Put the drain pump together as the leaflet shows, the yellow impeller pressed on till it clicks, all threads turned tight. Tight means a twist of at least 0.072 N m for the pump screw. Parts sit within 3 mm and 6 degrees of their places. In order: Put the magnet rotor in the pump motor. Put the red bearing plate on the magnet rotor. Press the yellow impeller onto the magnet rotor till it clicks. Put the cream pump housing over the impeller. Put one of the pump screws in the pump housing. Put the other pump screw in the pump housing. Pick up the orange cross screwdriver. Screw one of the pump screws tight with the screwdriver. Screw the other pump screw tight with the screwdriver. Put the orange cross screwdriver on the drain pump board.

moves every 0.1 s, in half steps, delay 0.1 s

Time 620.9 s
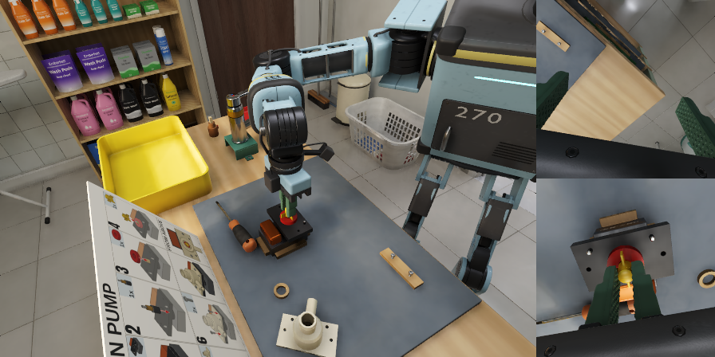C541 R499633372499600499546499411014e494583449 L605570327500600500584500445110e679531312

hold
R501522501
R501512501
R501502501
R501492501
hold
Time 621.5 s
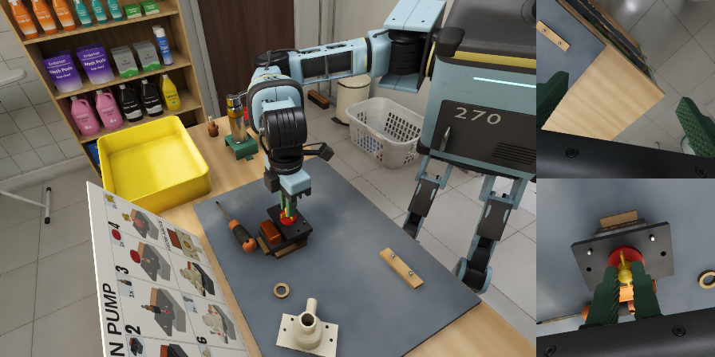C541 R499632372500600500546500411014e494583449 L604570327500600500584500445110e679531312

R500494500
hold
hold
R500506500
R500512500500500500512
hold
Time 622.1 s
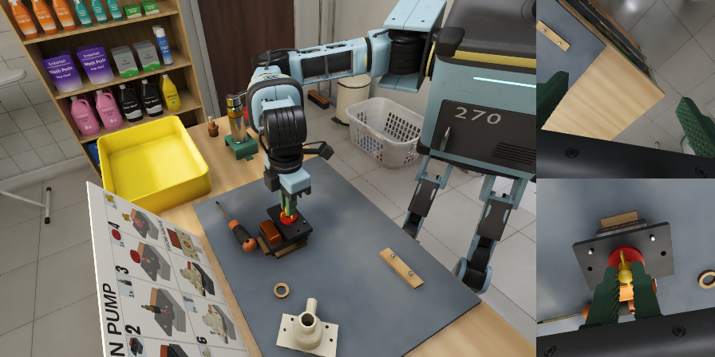C541 R499632372500600500546500411021e494583449 L604570327500600500584500445110e679531312

hold
hold
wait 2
R500482500
R502462493500500500530
R504468453
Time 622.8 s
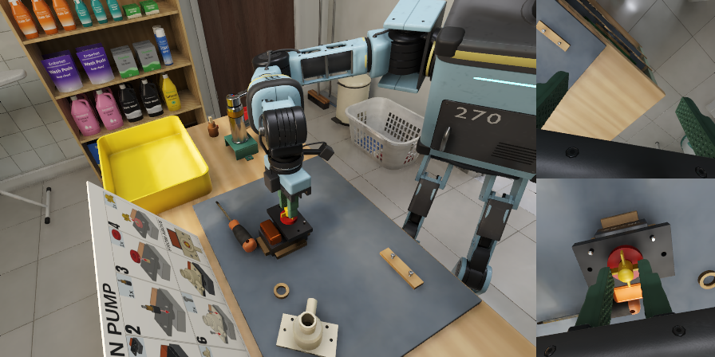C541 R499630372500600500546500411026e494582448 L604570327500600500584500445110e679531312

R508490410
R511500389e519500389
R511502389e526494391
R511500389e535492392
R511504392e543494392
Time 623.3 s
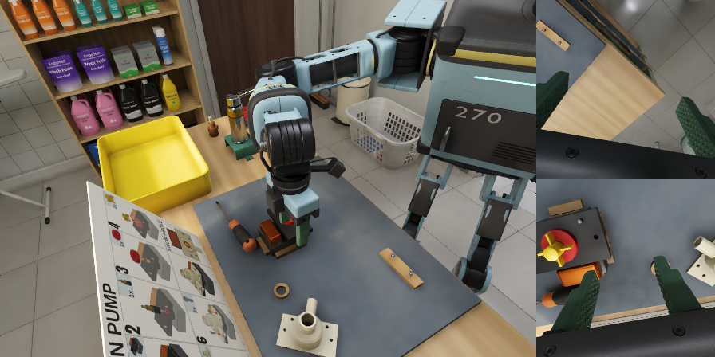C541 R502627344500600500546500411056e500582420 L604570327500600500584500445110e679531312

R509508390
R510516394500500500500
R508518410
R506520428
R504522438
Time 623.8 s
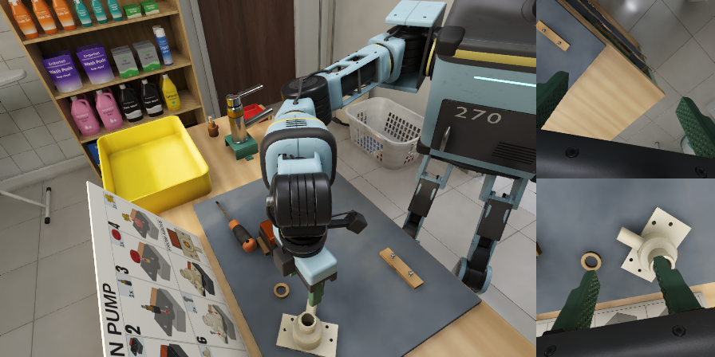C541 R504630319501600501546500411056e517581393 L604570327500600500584500445110e679530312

R502514458
R500506482
R497502497
hold
hold
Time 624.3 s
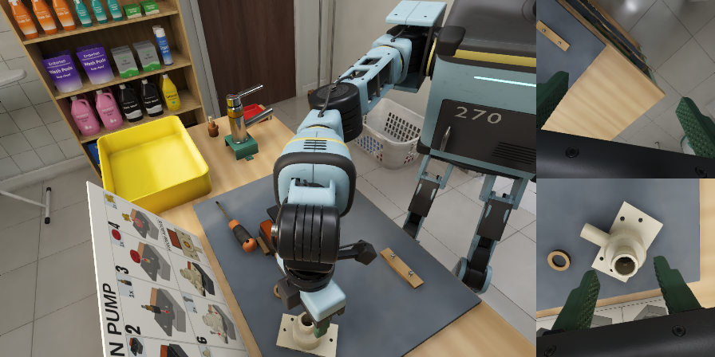C541 R504633312500600500546500411056e524580387 L604570327500600500584500445110e679530312

hold
R499508499
R497516500
R499524501
R500530500
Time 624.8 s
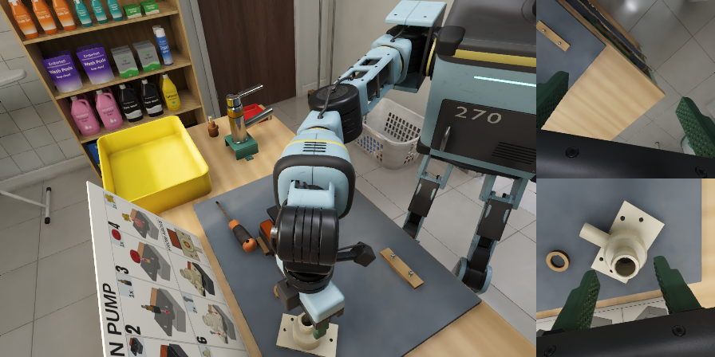C541 R504635312500600500546500411056e524582387 L604570327500600500584500445110e679530312

R499532499
R500528500
R500518500
hold
hold
